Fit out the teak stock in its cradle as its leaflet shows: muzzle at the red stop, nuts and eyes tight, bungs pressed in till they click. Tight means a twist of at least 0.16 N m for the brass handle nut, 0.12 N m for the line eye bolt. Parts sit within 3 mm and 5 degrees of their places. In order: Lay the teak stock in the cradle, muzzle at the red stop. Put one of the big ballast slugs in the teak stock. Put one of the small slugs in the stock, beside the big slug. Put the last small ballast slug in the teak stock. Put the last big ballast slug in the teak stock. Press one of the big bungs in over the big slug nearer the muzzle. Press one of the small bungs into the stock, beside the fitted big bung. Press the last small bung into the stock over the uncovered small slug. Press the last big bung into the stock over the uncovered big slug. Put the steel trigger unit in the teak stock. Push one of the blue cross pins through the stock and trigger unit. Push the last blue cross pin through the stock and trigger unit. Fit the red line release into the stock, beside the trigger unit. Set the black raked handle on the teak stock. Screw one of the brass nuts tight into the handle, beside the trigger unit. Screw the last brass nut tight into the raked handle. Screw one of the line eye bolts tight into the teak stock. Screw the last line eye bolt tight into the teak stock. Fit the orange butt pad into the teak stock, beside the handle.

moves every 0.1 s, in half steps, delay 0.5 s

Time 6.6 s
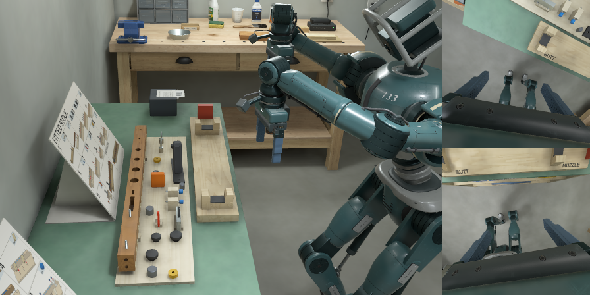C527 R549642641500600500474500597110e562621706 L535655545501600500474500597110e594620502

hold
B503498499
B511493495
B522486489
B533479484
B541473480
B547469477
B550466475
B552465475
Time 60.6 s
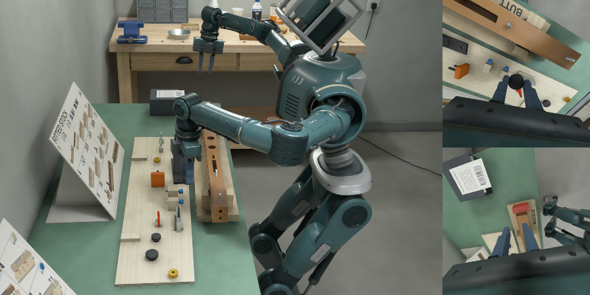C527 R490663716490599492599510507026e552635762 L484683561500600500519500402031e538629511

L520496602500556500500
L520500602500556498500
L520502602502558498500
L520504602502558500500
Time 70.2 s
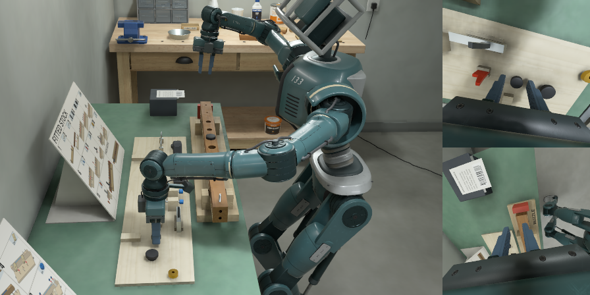C527 R490663716490599492599510507026e552635762 L464711525500600500509500400045e537642511

hold
hold
L500488500
L500470502
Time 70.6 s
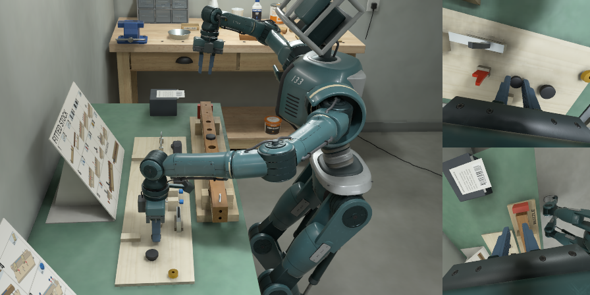C527 R490663716490599492599510507026e552635762 L464711525500600500509500400024e537642511

L505450514500504500500
L509438533500510500500
L515436557500518500500
L521442582500524500500
L524452594500528498500
L526462600500532498500e483478515
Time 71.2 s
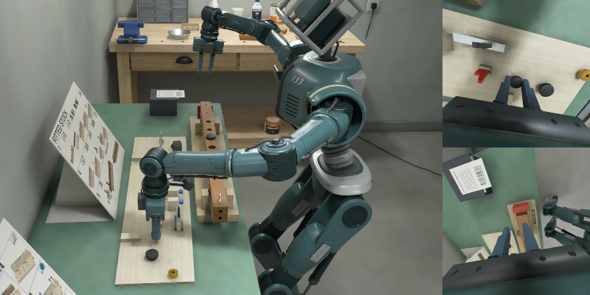C527 R490663716490599492599510507026e552635762 L464707525500600500508500400024e538640511

L528470603500532498500e478480518
L527474605500530500500e476480522
L527478605502532500500
L527480605502532500500
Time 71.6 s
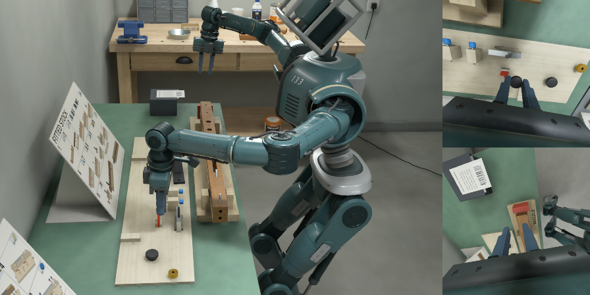C527 R490663716490599492599510507026e552635762 L468694540499600500494499400024e538635511

L527484605500532498500
L527486607500532498500
L527488607500532500500
L527490607500532500500
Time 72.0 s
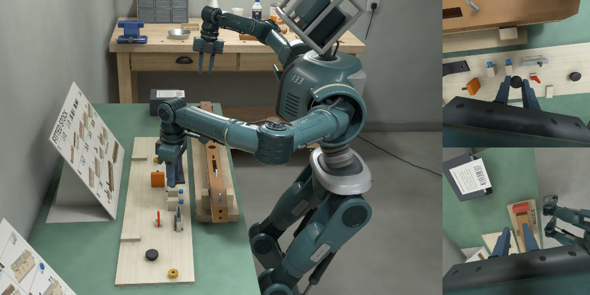C527 R490663716490599492599510507026e552635762 L474687562499600499470499405024e532631516

L527490607500532500500
L527492607500532500500e460484571
L527494607502532500500
L527496607502532500500
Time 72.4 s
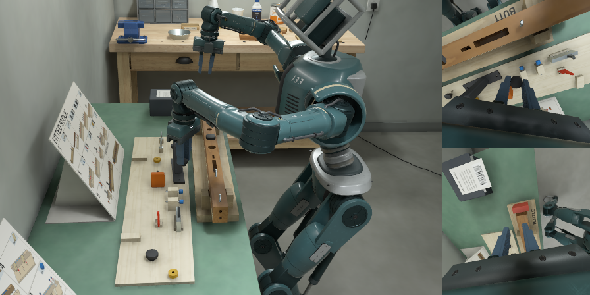C527 R490663716490599492599510507026e552635762 L480683586500600500447500415024e523629526

L527500607500532500500
L527500607500532500500
L527504607500532500500
L526508602502532500500
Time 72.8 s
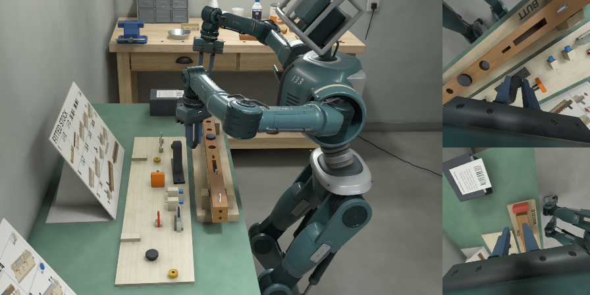C527 R490663716490599492599510507026e552635762 L486681609500600499428499431024e514626542

L521512582502526500500
L515514557500518500500
L508510529
L501504510
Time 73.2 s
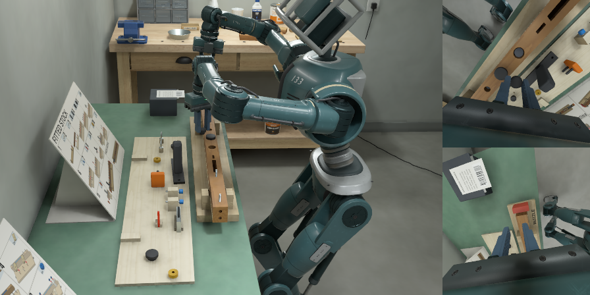C527 R490663716490599492599510507026e552635762 L492681633500600500413500450024e508626562

L500500500502500500500
hold
hold
hold
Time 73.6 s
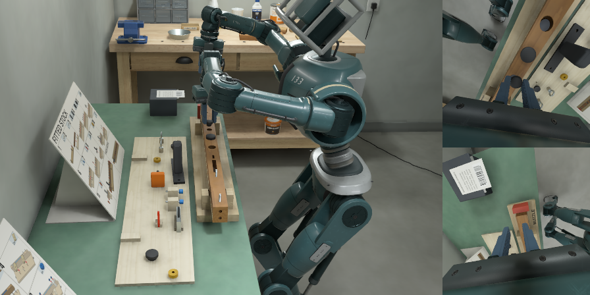C527 R490663716490599492599510507026e552635762 L497684649500600499406500466024e507627575

L498500500
hold
hold
hold
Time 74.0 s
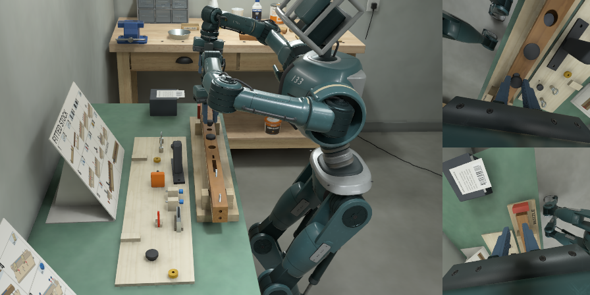C527 R490663716490599492599510507026e552635762 L497684649500600500406500466024e506627575

L500510500
L498520500500500498500
L498518500
L500510500
L502510500
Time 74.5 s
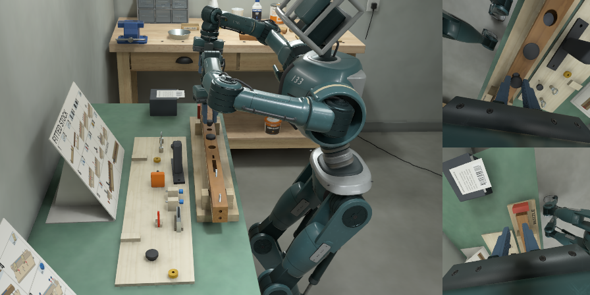C527 R490663716490599492599510507026e552635762 L496684649500600500406500466024e506628575

L500512500
L498510500
hold
hold
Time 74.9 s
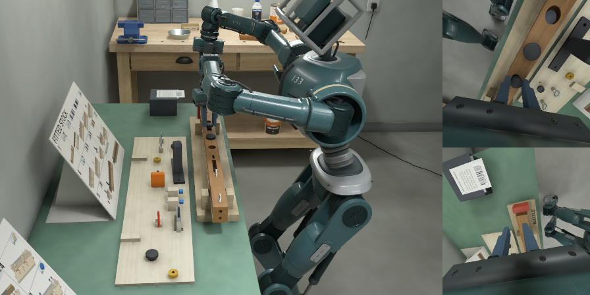C527 R490663716490599492599510507026e552635762 L496687649501600500406501466024e506629575

hold
L498508500
L498512500
L498516500
